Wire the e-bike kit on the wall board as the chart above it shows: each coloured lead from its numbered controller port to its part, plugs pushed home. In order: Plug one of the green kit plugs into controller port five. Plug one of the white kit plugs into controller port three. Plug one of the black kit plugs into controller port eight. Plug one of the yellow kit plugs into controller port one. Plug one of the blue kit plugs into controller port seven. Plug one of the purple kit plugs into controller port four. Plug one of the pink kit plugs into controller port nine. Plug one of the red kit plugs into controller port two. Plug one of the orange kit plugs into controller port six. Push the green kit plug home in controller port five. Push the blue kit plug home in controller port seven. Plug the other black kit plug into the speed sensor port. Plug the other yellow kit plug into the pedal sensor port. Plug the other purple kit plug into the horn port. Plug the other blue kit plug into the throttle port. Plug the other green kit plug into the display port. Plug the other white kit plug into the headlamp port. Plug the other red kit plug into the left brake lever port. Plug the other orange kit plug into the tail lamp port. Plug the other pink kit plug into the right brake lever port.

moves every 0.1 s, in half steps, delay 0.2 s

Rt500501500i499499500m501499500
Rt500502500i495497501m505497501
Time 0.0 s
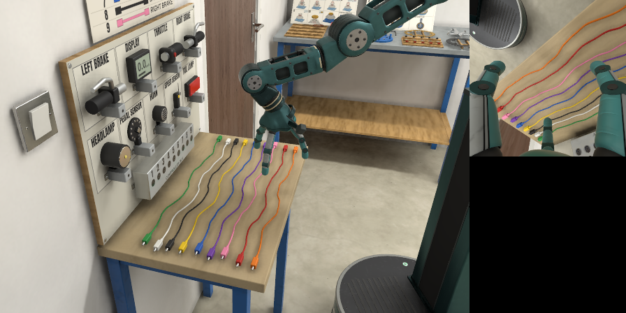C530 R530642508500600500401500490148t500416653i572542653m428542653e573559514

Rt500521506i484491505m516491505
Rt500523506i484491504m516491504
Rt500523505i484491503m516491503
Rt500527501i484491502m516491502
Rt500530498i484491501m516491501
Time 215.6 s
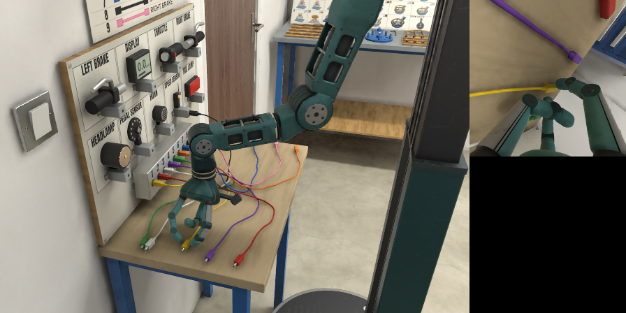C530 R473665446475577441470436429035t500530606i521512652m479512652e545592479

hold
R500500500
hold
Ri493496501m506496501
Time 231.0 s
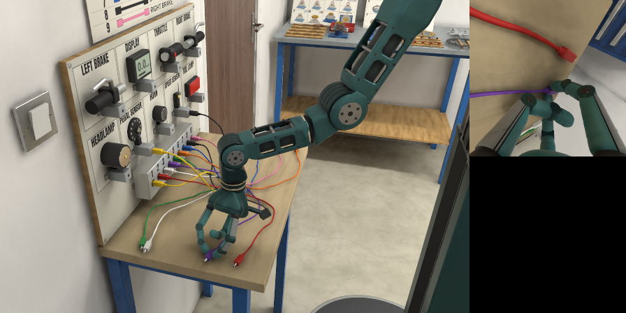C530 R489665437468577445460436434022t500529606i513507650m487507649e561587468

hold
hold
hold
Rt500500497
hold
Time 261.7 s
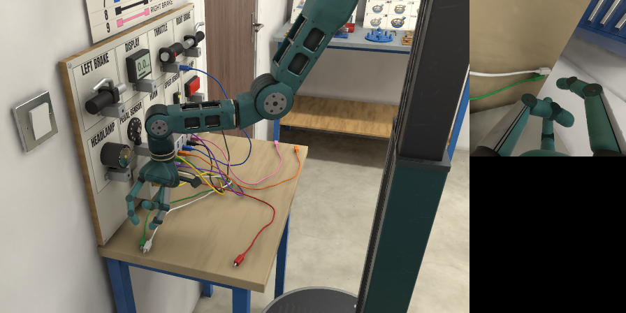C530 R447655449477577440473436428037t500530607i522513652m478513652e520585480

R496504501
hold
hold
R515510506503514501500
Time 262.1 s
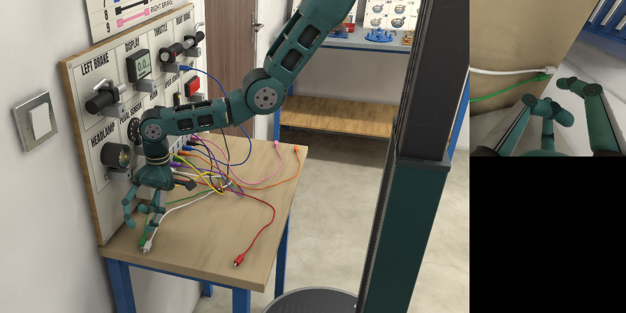C530 R446656449478576439473435429037t500530607i522513652m478513652e517583480

R531520511503528501500
R543526515500536500500
R539524515500534500500
R526528508500522500500
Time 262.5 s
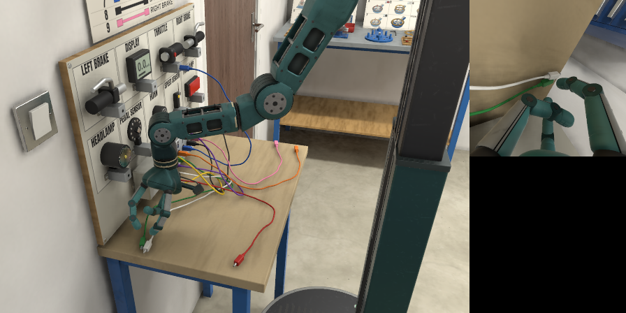C530 R452660452467577445460436434037t500530607i522513652m478513652e526588480

R509530501
R500526500
R498518501
R498510501
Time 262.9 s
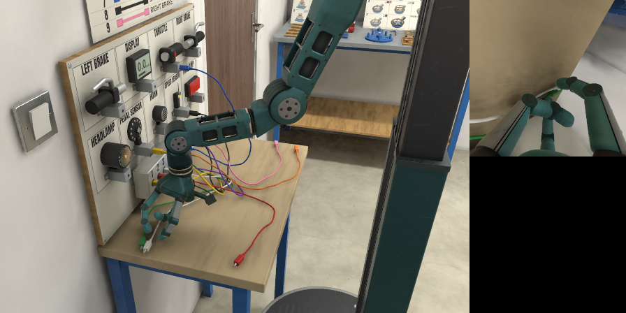C530 R454666452463577448456436437037t500530607i522513652m478513652e530589481

R502504499
R509502497
R519502494i499499501m499500501
R529502492
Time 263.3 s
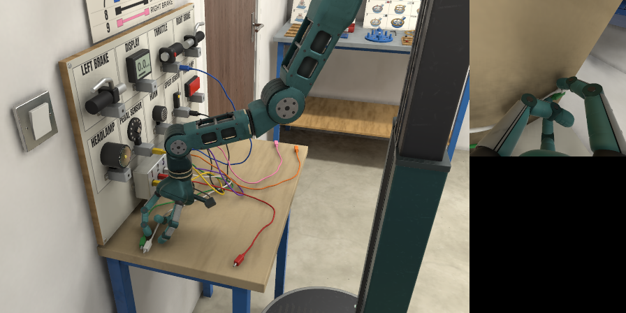C530 R454666452463577448456436437037t500530607i522513652m478513652e530589480

R539502491
R546504491i500500501
R549504490i501501501
R551504489i503501501
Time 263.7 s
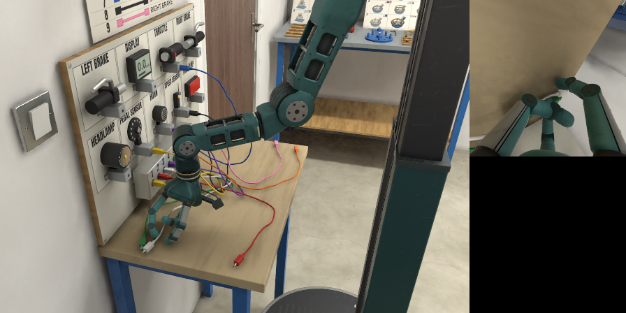C530 R461666450463577448456436437037t500530607i521512653m477513653e537592481

R547502490i504502501
R528492495i504502500m501499499
R501478497500498500500i504502500
R465462497500492500500i500500499
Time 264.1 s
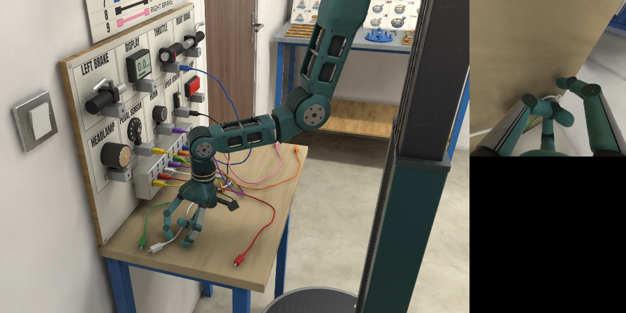C530 R469665449463577448456436437039t500530607i524514653m478513653e546594482

R437456496500482500500i498499499
R419464498500474500500
R418480500500470500500i498499500
R431488502500474500500
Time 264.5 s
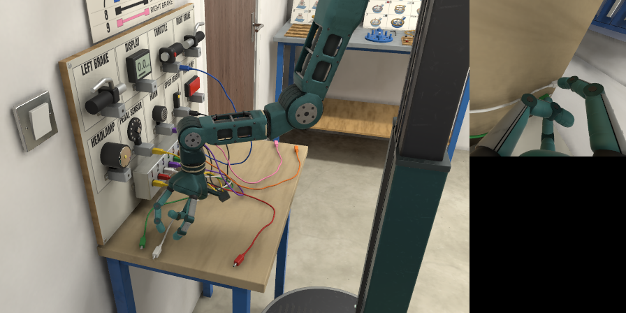C530 R459658448469577444463436432038t500530607i523514652m478513652e535591480

R446492503500478500500
R463496504502484499500
R475496502502490499500
R487498500
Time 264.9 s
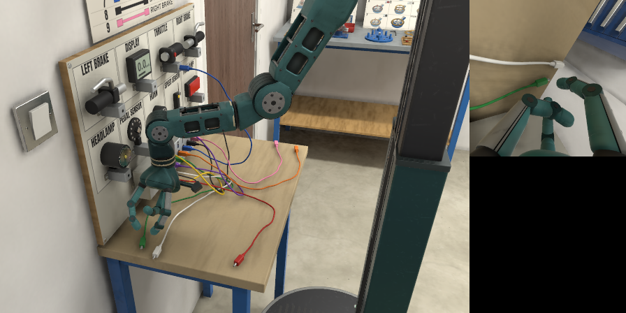C530 R448657448479577439475436427037t500530607i522513653m478513652e519584479

R494500500500498500500
hold
hold
R501510502
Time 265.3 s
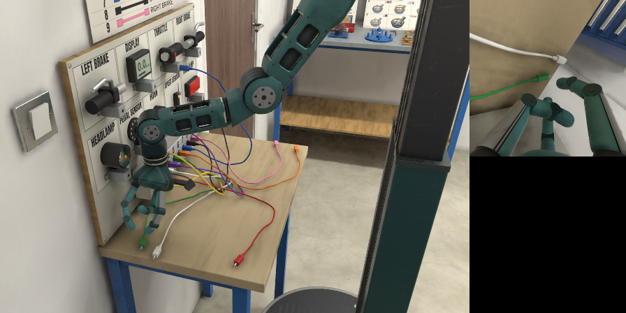C530 R446656448481577439477436427037t500530607i522513653m478513652e516582479

R501522502501502502500
R501530502
R500532500
R500528500
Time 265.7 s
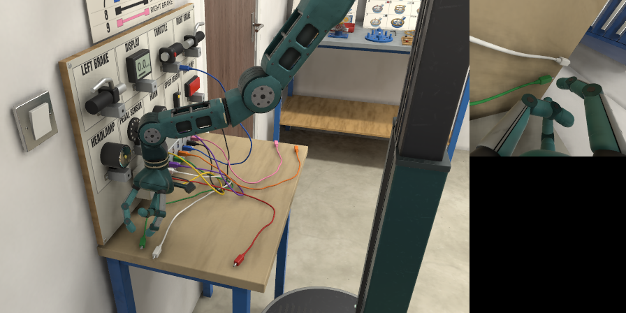C530 R446661449480577439476436427037t500530607i522513653m478513652e515581479

R500522500
R500512500500500500500
R500506500
hold
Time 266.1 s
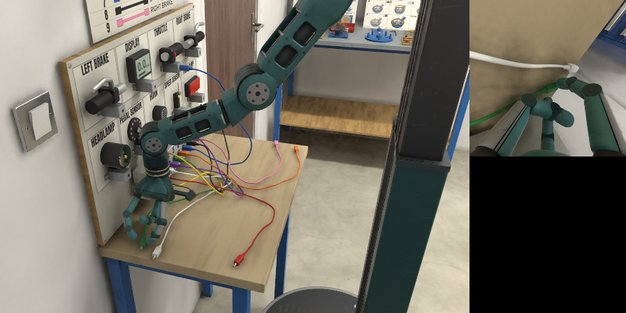C530 R446665449480577439476436427037t500530607i522513653m478513652e512579479

hold
hold
Ri494496501m507496501
Ri486492494m514492494
Ri486492493m514492493
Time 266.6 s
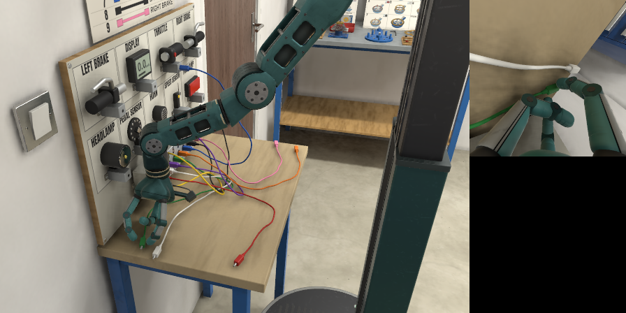C530 R446665449480577439476436427036t500530607i522512653m479512653e512579479

Ri486492493m514492493
Ri487492492m513492492
Rm513493492
hold
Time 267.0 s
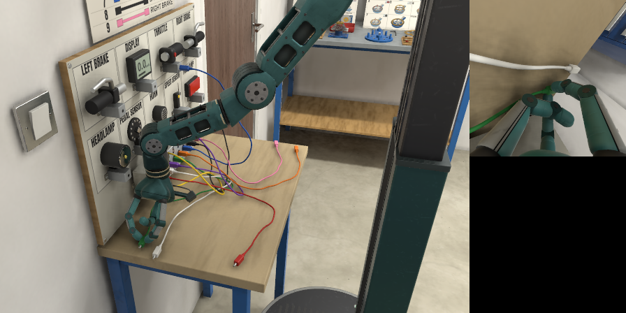C530 R446665449480577439476436427022t500530607i514508650m489506649e512579479

Rt500499497
Ri486492491
Rm511494493
hold
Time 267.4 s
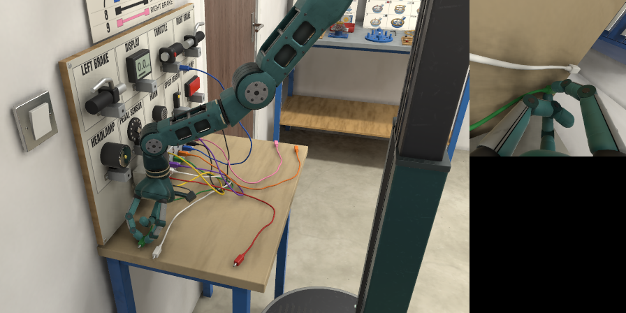C530 R446665449480577439476436427021t500529604i514508650m490506648e512579479

hold
Rt500500501i504502499m495503499
Ri506504499m494504499
Rt500501502i506504499m494504499
Rt500501502i507504499m494504498
Ri501501502m495503502
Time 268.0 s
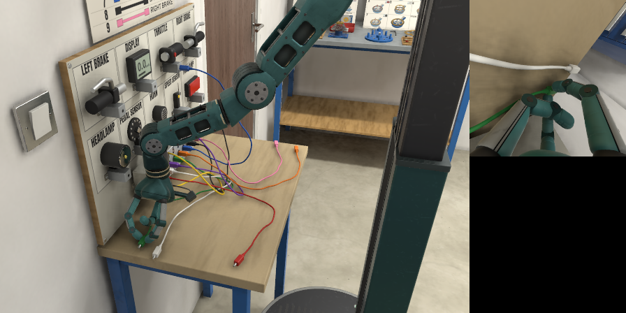C530 R446665449480577439476436427027t500529605i517510649m486508647e512579479

Rt500499498i497498502m500500503
Rt500499497i494497502m504498502
Ri497498502m504498502
Rm502499502
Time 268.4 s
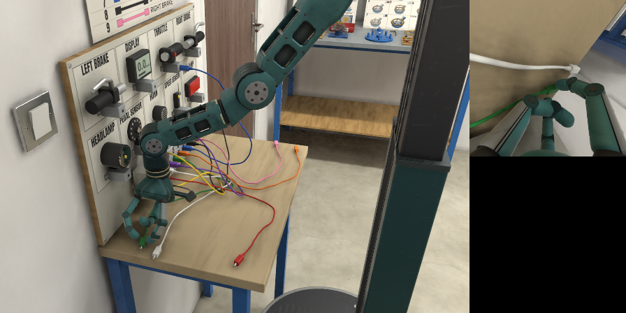C530 R446665449480577439476436427032t500529605i519511650m481511649e512579479

Rm500500503
Rt500500501m499501503
hold
Rt500501502
R501502502t500501502
R501502502497500499500
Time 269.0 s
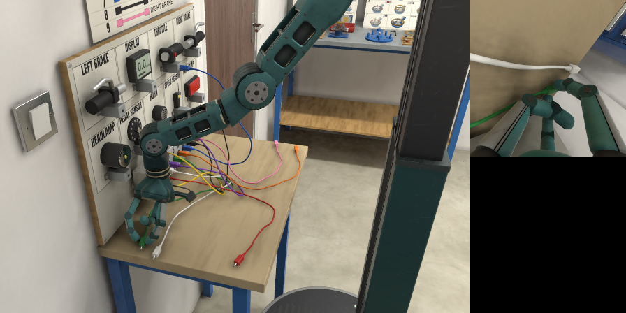C530 R446665449480577439476436427029t500529605i517510652m483510653e512579479

R501500502t500500501
hold
hold
hold
